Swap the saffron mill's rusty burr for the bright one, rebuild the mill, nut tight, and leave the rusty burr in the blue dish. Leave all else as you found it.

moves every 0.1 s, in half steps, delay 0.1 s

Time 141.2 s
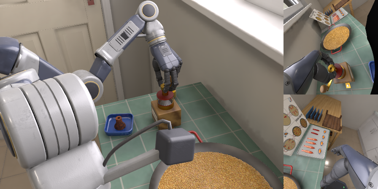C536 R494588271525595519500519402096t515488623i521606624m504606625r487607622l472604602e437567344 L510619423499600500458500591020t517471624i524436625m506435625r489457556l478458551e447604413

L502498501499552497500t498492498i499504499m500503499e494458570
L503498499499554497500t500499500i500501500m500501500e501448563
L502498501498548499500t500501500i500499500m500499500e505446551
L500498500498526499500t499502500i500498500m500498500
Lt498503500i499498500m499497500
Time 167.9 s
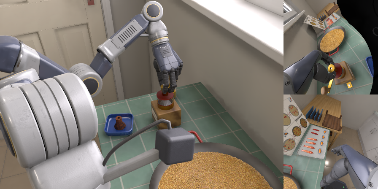C536 R494588271525595519500519402096t515488623i521606624m504606625r487607622l472604602e437567344 L510620423499600500471500596021t516471624i524436626m506435625r490457556l478458551e446602418

L500498500498550499500t500500499i499500500m499500500e503448559
L497498501500520500500t500501500i500499500m500499500e494472538
L497500501500476500500t499502500i500498500m500497500
L497500498501436498500t499504500i500497499m500497499
L497498498501408498500t500505500i500495499m500495499r500501502l500501501
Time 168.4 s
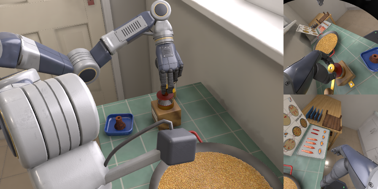C536 R494588271525595519500519402096t515488623i521606624m504606625r487607622l472604602e437567344 L510621423500600500469500595028t516474624i524432626m506431626r490457556l478458551e442601425

L498498496500396500500t500504500i500495499r500502506l501502505
L498498496500394500500t500502500i499496500r500501505l500501504
L497498494500396500500i500499500r500501503l501501506
L497498494500396500500m500501501r500502503
L499498495500394500500r500502504l501501504
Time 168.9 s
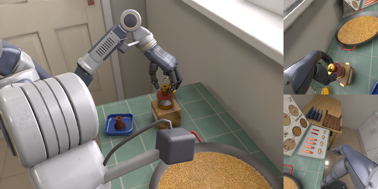C536 R494588271525595519500519402096t515488623i521606624m504606625r487607622l472604602e437567344 L509620423500600499404500527036t516478624i524427625m506427625r490460562l479461558e429617413

L499498495500394500500m500501500l500500502
L500500496502396501500i500501501
L500500496502396501500r500499501
L501498494502394501500
L501498494502394501500e545480482
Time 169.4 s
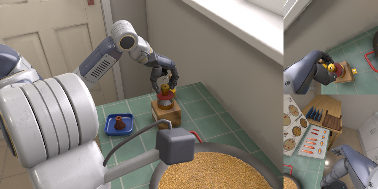C536 R494588271525595519500519402096t515488623i521606624m504606625r487607622l472604602e437567344 L510621422501600499425500433035t516478624i524428626m506428625r490460565l479461560e430620403

L500498496502394501500
L501498498502394501500
L502498497502410501500e562464464
L502496497501432503500e552470438
L499498497499444502500e547472416
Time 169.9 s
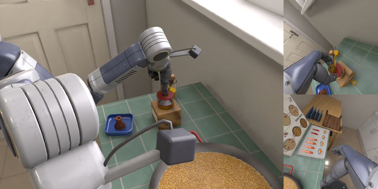C536 R494588271525595518500519402096t515488623i521606624m504606625r487607622l472604602e437567344 L510620422501600500503500400035t516478624i524429626m506428625r491460566l479461560e445612393

L498500496499448502500i500503499m500501500e540466415
L498500496502444501500t499496500i500507499m500505500e542454423
L499498497502440501500i500506500e546440432
L499498497502454501500m500505500e537446452
L499498497500474500500t500497500i499498500m501500500
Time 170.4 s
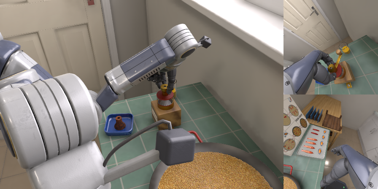C536 R494588271525595519500519402096t515488623i521606624m504606625r487607622l472604602e437567344 L510620422500600500551500414027t515474624i525433626m506432626r491460566l479461560e456600374

L498498496500504500500e502494480
L497498498500536500500t501495499i499506498m500504498e483520478
L497500498500566500500t502480494i498515497m499512496r500500498l500500498
L497498498500590500500t504465484i497524492m499520491r500500497
L498498496500602500500t506456476i496528489m499523489l501500497
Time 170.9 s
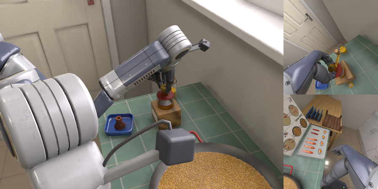C536 R494588271525595519500519402096t515488623i521606624m504606625r487607622l472604602e437567344 L510621422500600500513500401021t516470623i524434626m506435624r491460564l479461558e449608371

L498498496500604500500t505460479i497525490m499520490r500500497
L498498496500604500500t504465483i498523491m499517492r500500497l501499498
L498498496501604498500t503471487i499520493m500514494l500500498
L497498498501604498500t501479492i497514495m501511496r499500497l500500498
L497498498500604500500t500487496i498511497m501507498l500500498
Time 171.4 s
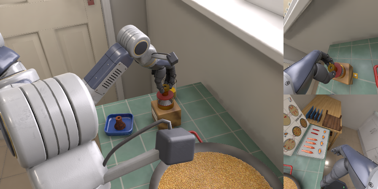C536 R494588271525595519500519402096t515488623i521606624m504606625r487607622l472604602e437567344 L510621422500600500425500434020t516469623i524434625m505435625r490460560l479460555e437618377

L497498498500604500500t499492498i498508498m501505499r500499497l500499498
L497498498498604499500t499497499i498505499m501502499l500499498
L497498498498604499500t499498499m501502499l500499498
L497498498500604500500t499497499r499499499
L497498501500602500500t499490497i499507498m500506498r499498500
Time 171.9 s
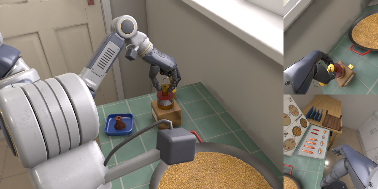C536 R494588271525595519500519402096t515488623i521606624m504606625r487607622l472604602e437567344 L510621422500600500403500525022t517472623i523435625m506434625r490459557l478459552e442615389

L498498503499602502500t499480494i499510497m500510496e545452558
L498498503499590502500t499470488i498515495m499514494
L499496502498570499500t497470488i498516494r500500499e521466556
L499496502500560500500t495472489m500514495l500499500e496478579
L499496502500556500500t494480493i499512496m500509496r500500499e485476593
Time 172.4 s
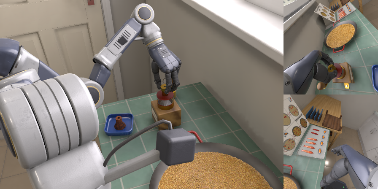C536 R494588271525595519500519402096t515488623i521606624m504606625r487607622l472604602e437567344 L510621422500600500447500585018t523469623i524436625m505436624r490458556l478459551e448606406

L499496502500556500500t496494498i499504499m501503499r500499500l501500500e487464590
L499498502500552500500t498502500i499499500m500499500r500500501l500501500e493458575
L497498501499532502500t496503500i499497500m501497500
Lt496504500i500496500m500497500
Lt498504500i500496500m500496500
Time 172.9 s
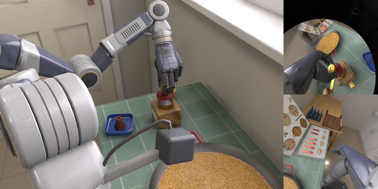C536 R494588271525595519500519402096t515488623i521606624m504606625r487607622l472604602e437567344 L510620423500600499480501598025t522473623i523433625m505433625r490458557l478459551e446600420

Lm500497500
L496498500502494501500t497502501i500497500m500497500r500500502l501501502
L496500500502458501500t496502501m501498500r500500504l501501505
L497500498500418500500t495502501r500501503
L495498497500402500500r500501502
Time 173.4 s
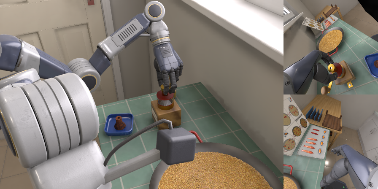C536 R494588271525595519500519402096t515488623i521606624m504606625r487607622l472604602e437567344 L510621423499600500450500587033t518477624i523429625m506429625r490458561l478460555e442606417

L496498495500400500500t498501500r500500502l500500502
L499498495500398500500t499501500r500500502
L498498496500406500500r500500502l500500502
L498498496501442498500r500500502
Lr500500502
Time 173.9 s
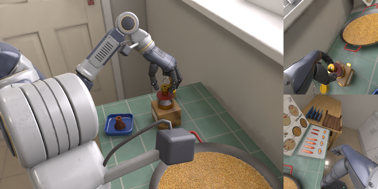C536 R494588271525595519500519402096t515488623i521606624m504606625r487607622l472604602e437567344 L509621422501600499403501523035t516478624i523429625m506429625r490458564l478460558e432618406

L499498497502498501500l501500501
L498498499t499496500i501503500m500503500r500501502l501501501
L498498499500500500500t499495500i501504500m500504500
Lt500495500i500504500m500504500r500501501
Lt500495500i500505500m500504500
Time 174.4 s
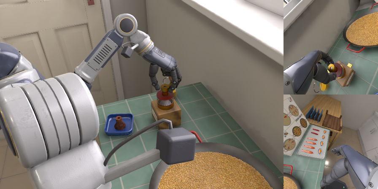C536 R494588271525595519500519402096t515488623i521606624m504606625r487607622l472604602e437567344 L510620423500600500402500521027t515474624i524432625m506432625r490459566l479461559e432618406

Lt500496500i499500500m500499500
Lt500495500i500499500m500499500
Lt501492498i499505499m500504499r500500499
Lt502483495i499511498m500510497r500500497l500500498
L499498497500504500500t502477491i498515496m499514495l501500497
L499498497500524500500t502477491r500500497
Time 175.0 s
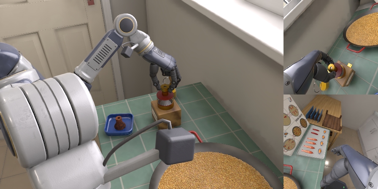C536 R494588271525595519500519402096t515488623i521606624m504606625r487607622l472604602e437567344 L510620423500600500403500522021t515470624i524433626m506434625r490460564l479461558e432618406

L498498499500544500500t502476491i498515496m500513496r500500497l501499497
L498498499500558500500m500512496r500500497
L497498498500564500500r500500497l500500498
L498498496500566500500t496476491i498515495m501510496r500500497l500500498
L497498498500564500500
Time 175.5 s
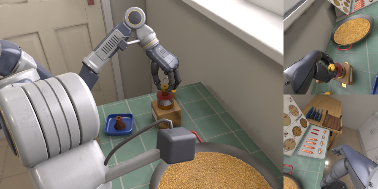C536 R494588271525595519500519402096t515488623i521606624m504606625r487607622l472604602e437567344 L510621423500600500427500568019t522469624i524435626m505436625r490460559l479461554e438612413

L498496499500560500500t493477491i498513496m501510496r500499498l500499498
L497498501500554500500t491477491r500499498
L497496501500534500500t489477491
Lt487478492r499499499l500499499
hold
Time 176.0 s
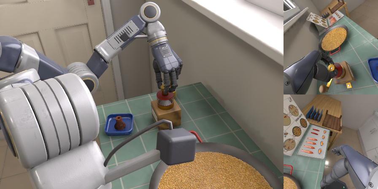C536 R494588271525595519500519402096t515488623i521606624m504606625r487607622l472604602e437567344 L510621423500600499456500590018t524468624i523434626m506436625r490459557l479459552e443605418

Lt485478491r500499499l500499499
Lt494484495i499511497m500508497
Lt496494498i500504499m500503499
Lt500501500i500499500m500499500r500501501l500501501
Lt499502500i500498500m500498500
Lt499504500i499497500m500497500
Lt499504500i499497500m500496500
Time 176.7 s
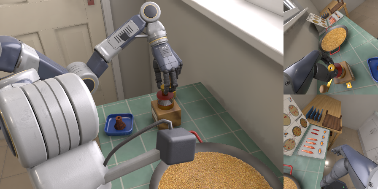C536 R494588271525595519500519402096t515488623i521606624m504606625r487607622l472604602e437567344 L510620423500600500457500590023t525470624i524431626m505433625r490459557l478459552e443605418

Lt495508500i500495499m501493499r500501502l500500503
Lt493506501i501497500m501494500r500501506l501501503
Lt493505500m501498500l501502504
Ll501501504
Lt498504500i500497499m500498500r500500502l500500504
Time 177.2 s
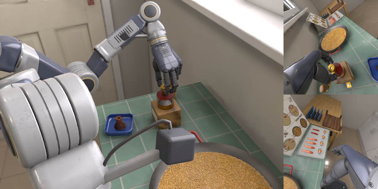C536 R494588271525595519500519402096t515488623i521606624m504606625r487607622l472604602e437567344 L510620423500600500457500590037t517478624i524427626m506427625r490460563l479461556e443605418

L498484496t499507500i500494499m500494500r500500502
L497468498501498498500t499504500i500497499m500496500r500500502e503488511
L492448498499490495500t499510500i500491500m500490500r500500502e492492521
L486434496497480489500t499517500i500484500m500484500e480500526
L477436491497472485500t500523500i500477500m500477500e468512523
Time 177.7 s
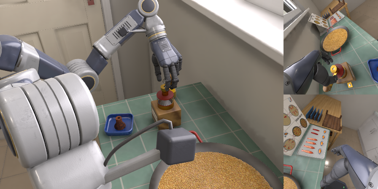C536 R494589271525595519500519402096t515488623i521606624m504606625r487607622l472604602e437567344 L509612423503600499452502588055t515488624i524418625m506418625r490460566l478461559e441604422

L468446488497470485500t500521498i500481499m500479500e458522517
L460456486497470485500t500512498e454528512
L453464485498470483500i500495499e450530506
L450468483500468484500e449532500
L451470481502468485500e453528498
